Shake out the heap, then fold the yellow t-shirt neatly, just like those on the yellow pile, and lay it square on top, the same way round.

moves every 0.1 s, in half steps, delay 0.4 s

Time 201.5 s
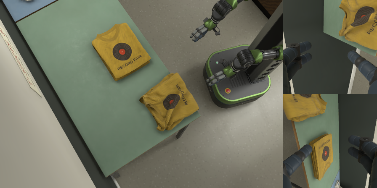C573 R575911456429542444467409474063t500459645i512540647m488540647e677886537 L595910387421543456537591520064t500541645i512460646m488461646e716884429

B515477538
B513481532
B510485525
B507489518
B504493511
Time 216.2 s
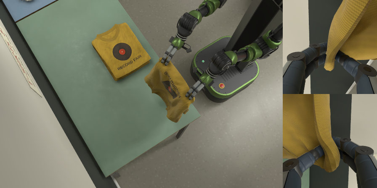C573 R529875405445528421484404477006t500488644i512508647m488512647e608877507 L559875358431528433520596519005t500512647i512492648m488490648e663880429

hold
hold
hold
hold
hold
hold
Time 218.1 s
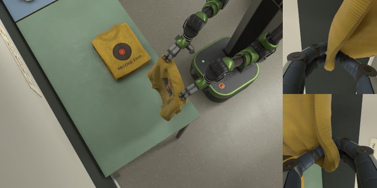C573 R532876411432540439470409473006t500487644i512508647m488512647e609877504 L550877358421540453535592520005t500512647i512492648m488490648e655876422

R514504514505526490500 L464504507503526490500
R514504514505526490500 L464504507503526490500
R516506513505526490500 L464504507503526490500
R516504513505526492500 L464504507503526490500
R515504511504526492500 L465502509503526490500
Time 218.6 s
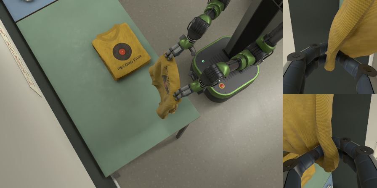C573 R535878414425548455459412475006t500487644i512508647m488511647e610876501 L543878359418548470546587516005t500512647i512492648m488490648e648871416

R514502510502526495500 L464500511502526493500
R514502508502526495500 L464500513500526496500
R514502508502526495500 L464500513500526496500
R512502508502526495500 L464500513499526496500
R513502506500524496500 L464500513499524496500
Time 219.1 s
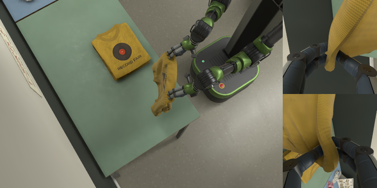C573 R537879416421554470449416481005t500487644i512508647m488511646e610874497 L535880360417554486554584509005t500513647i512492648m488491648e641865411

R513502506500524496500 L465502515500524496500
R511500507500524496500 L467500514500522496500
R509500507 L476498511499518496500
R507498506499510498500 L488498507499510498500
R504498505
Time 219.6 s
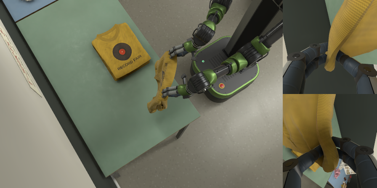C573 R540880418419557485444418489005t500487644i512508647m488511646e610872494 L527880363418557501557582499004t500513647i512492648m488491648e635858408

hold
hold
hold
hold
hold
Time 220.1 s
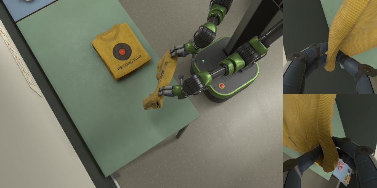C573 R541881418419558493442419495005t500487644i512508647m488511646e610871492 L523881364419559509558581494004t500513647i512492648m488491648e630853406

hold
hold
hold
hold
hold
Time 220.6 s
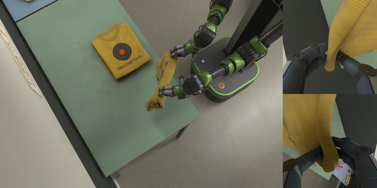C573 R541881418419559493442419495005t500487644i512508647m488511646e610871492 L523881364419558509558581494004t500513647i512492648m488491648e630852405

L501498504
hold
hold
hold
hold
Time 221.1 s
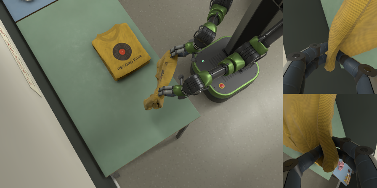C573 R541881418419559493442419495005t500487644i512508647m488511646e610871492 L523881364419558508558581494004t500513647i512492648m488491648e630852405

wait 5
R508500510501492502500 L524498506499492503500
R514500516499484503500 L547500510499484503500
R520502520498478505500 L566502516500478504500
R523500521498476505500 L573500518498476507500
R523500521498474507500 L575500519498474507500
R523500521498474507500 L573500518498474507500
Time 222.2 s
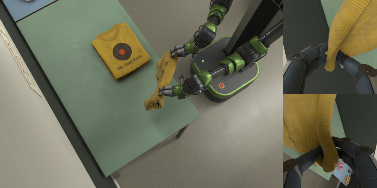C573 R541881418419558492442419494005t500487644i512508647m488511646e611871492 L524881364419558508558581495004t500513647i512492648m488491648e631853406

R520502520498474507500 L572502516500474506500
R520502520498474505500 L572502516500474506500
R521502522498474505500 L572502516500474506500
R523502521498474505500 L573500518500474506500
R523502521498476507500 L573500518498476507500
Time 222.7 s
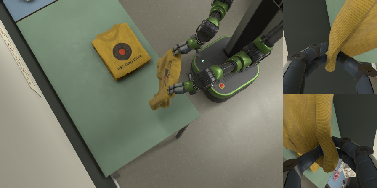C573 R545881422420555478447417486005t500487644i512508647m488511646e614876500 L537881367417555493555584503004t500513647i512492648m488491648e643866413

R523502521498476507500 L573500518498476505500
R522502519498476505500 L570502521498476505500
R522502518498476505500 L565502525498476505500
R522502518498478505500 L564502528498478505500
R522502518498478505500 L562500530498478505500
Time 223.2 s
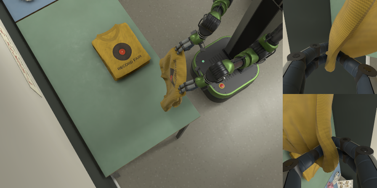C573 R549882425423552463453414478005t500487644i512508647m488511646e618880509 L552882369417551478550586513004t500513647i512492648m488491648e655876421

R523500515495478504500 L564500529498478505500
R523500517495478504500 L565502531498478505500
R523500515495478504500 L565502531498478505500
R523502515498478505500 L565502531498478505500
R523502515498478505500 L562500530498478505500
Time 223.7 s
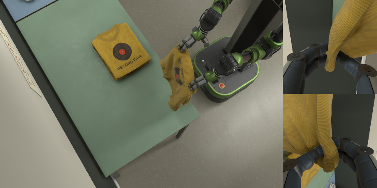C573 R553882428428548450461412472005t500487644i512508647m488511646e622883517 L565882373420548464544588519004t500513647i512492648m488490648e667882429

R523500515498476505500 L562500530497478503500
R523502517497476503500 L562500530497478503500
R521500516495478504500 L564502529496478506500
R521502516495478504500 L564502529496478506500
R521500516495480504500 L562502528498478505500
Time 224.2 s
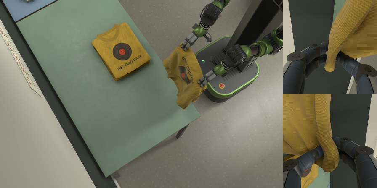C573 R558883430436545438468411469005t500487644i512508647m488511646e625885524 L578883379425545451538589524004t500512647i512492648m488490648e679885437

R517500511497484503500 L544500520
L526498512499490503500
hold
L503498501
L500498500500500500500
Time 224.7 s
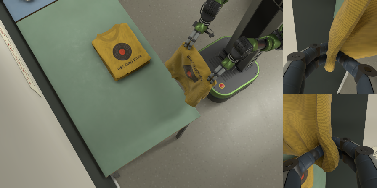C573 R562883433445541427475409467005t500487644i512508647m488511646e629886531 L591883384432541439531591528004t500512647i512492648m488490648e692886444

hold
L503498501
R503502503 L503504503
R503512503e500514500 L503512503e500514500
R501526504e499528498 L503526501e497528499
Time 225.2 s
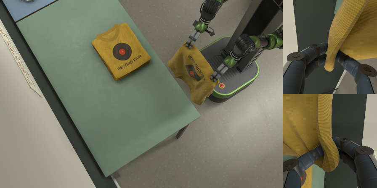C573 R563883433448541425477409467005t500487644i512508647m488511646e630886533 L593883385434540436529591528004t500512647i512492648m488490648e695886445

R501540502e499544498 L503540501e497544499
R501552502e500552500 L500552500e500552500
R501562502e501556504 L501562502e503554501
R503564501e501556504 L503564501e505556502
R503560503e501556502 L503560503e503556501
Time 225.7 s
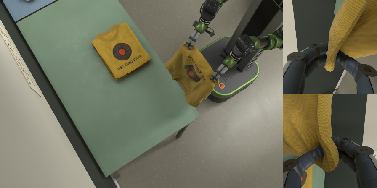C573 R564885433448541425477409467005t500487644i512508647m488511646e630887533 L594885385434541437529591528004t500512647i512492648m488490648e695887445

R503556503e500556500 L503556501e500556500
R501554502e500556500 L503556501e500556500
R501556502e500556500 L501556502e500556500
R501556502e500556500 L501556502e500556500
R501554502e499556498 L501554502e497556499
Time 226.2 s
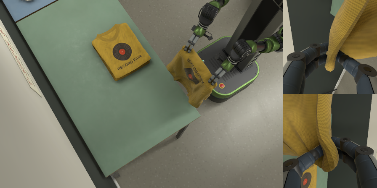C573 R563897433448541425477409467005t500487644i512508647m488511646e630898533 L594897385434541437529591528004t500512647i512492648m488490648e696898445

R503554501e499556498 L503554501e500556500
R503554501e499556498 L503554501e500556500
R503554501e500556500 L503554501e500556500
R501554502e500556500 L503554501e500556500
R501552502e499556498 L503552501e497556499
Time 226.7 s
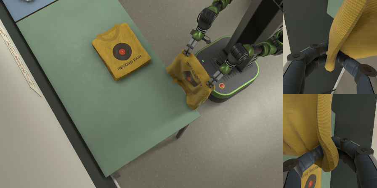C573 R563909433448541425477409467005t500487644i512508647m488511646e630910534 L593909385434541437529591528004t500512647i512492648m488490648e696910446

R501552502e499556498 L501552502e497556499
R501552502e499556498 L501552502e497556499
R501554502e500556500 L501554502e497556499
R503554503e500556500 L503554501e500556500
R503548503e499556496 L503548501e497556499
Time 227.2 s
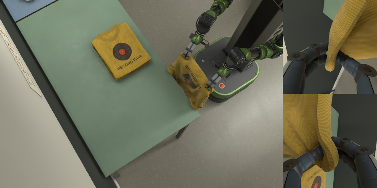C573 R563920433448541425477409467005t500487644i512508647m488511646e630921534 L594920385434541437529591528004t500512647i512492648m488490648e696921446

R503538501e495554493 L503538501e492554496
R501526502e495538493 L503526501e492540496
hold
hold
L501500502
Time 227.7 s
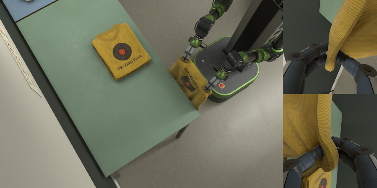C573 R563931433448541425477409467005t500487644i512508647m488511646e630932533 L594931385434541437529591528004t500512647i512492648m488490648e696932445

hold
hold
hold
hold
B506500501
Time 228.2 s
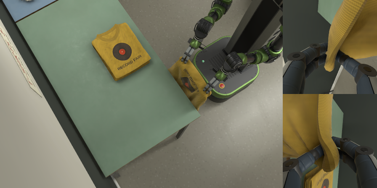C573 R563934433448541425477409467005t500487644i512508647m488511646e630937533 L594934385434541437529591528004t500512647i512492648m488490648e695937445

B518500501
B531500500
B542500500
B547500500
B546500500
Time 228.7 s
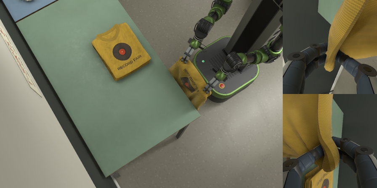C573 R563934433448540425477409467005t500487644i512508647m488511646e629937532 L593934385434540436529591528004t500512647i512492648m488490648e694937445

L503498501 B537500500
B525500500
hold
hold
hold
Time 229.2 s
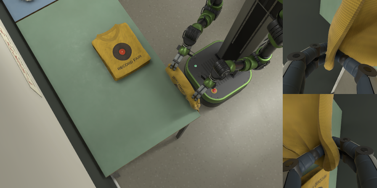C573 R543935421448541425476409467005t500487644i512508647m488511646e611937521 L574935373434541437529591529004t500512647i512492648m488490648e676937433

hold
hold
hold
hold
hold
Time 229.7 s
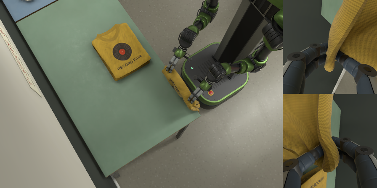C573 R540934419448540425477408467005t500487644i512508647m488511646e606937518 L570934370434540436529592528004t500512647i512492648m488490648e671937430

R506496504
hold
hold
hold
hold
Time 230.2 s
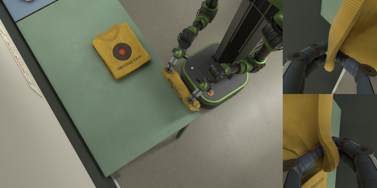C573 R539935418448541425477409467005t500487644i512508647m488511646e605937517 L569935370434541436529591529004t500512647i512492648m488490648e671937430

hold
hold
hold
hold
R490508495504500499500 L490508495501500497500
